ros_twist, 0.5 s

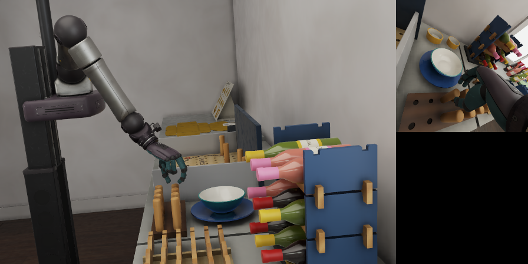R 432 -311 138, 10 -5 -99, 87 -48 11, 34, tips 15 22 124, 24 71 125, 6 71 125, -10 40 66, -22 39 59. Base. Camera 497 -1664 556, 2 98 -19, 100 -4 -8

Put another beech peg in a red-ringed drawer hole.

twist: {linear: {x: -0.001, y: 0.001, z: -0.044}, angular: {x: 0.01, y: 0.01, z: -0.01}}
gripper: {position: 0.034}
thumb: {thumb_x: 0.000, thumb_y: 0.000, thumb_z: 0.000}
index: {index_x: 0.000, index_y: 0.000, index_z: 0.000}
middle: {middle_x: 0.000, middle_y: 0.000, middle_z: 0.000}
ring: {ring_x: 0.000, ring_y: 0.000, ring_z: 0.000}
little: {little_x: 0.000, little_y: 0.000, little_z: 0.000}
cmd_vel: {linear: {x: 0.000, y: 0.000}, angular: {z: 0.000}}
